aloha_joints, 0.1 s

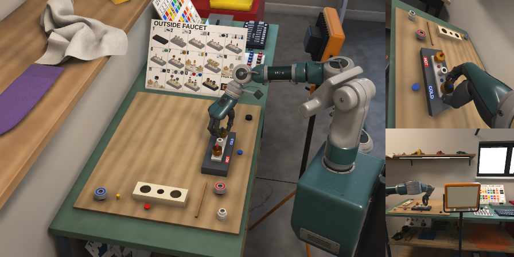R joints 108 68 -116 89 -52 60 119, 529 -293 84, -1 -2 -100, 36 93 -2, 36, tips 14 19 124, 24 71 125, 6 69 125, -10 43 56, -22 42 51. Torso joints 678. Base. Camera -121 940 1152, 42 -67 -60, -85 -53 0
[1.878, 1.184, -2.026, 1.554, -0.909, 1.044, 2.082, 0.38, 0.014, 0.019, 0.124, 0.024, 0.071, 0.125, 0.006, 0.069, 0.125, -0.010, 0.043, 0.056, -0.022, 0.042, 0.051, 0.678, 0.000, 0.000, 0.000]

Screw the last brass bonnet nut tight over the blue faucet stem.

[1.787, 1.042, -1.948, 1.335, -0.783, 1.366, 1.603, 0.38, 0.015, 0.019, 0.123, 0.024, 0.073, 0.125, 0.006, 0.071, 0.125, -0.010, 0.041, 0.060, -0.021, 0.040, 0.053, 0.678, 0.000, 0.000, 0.000]
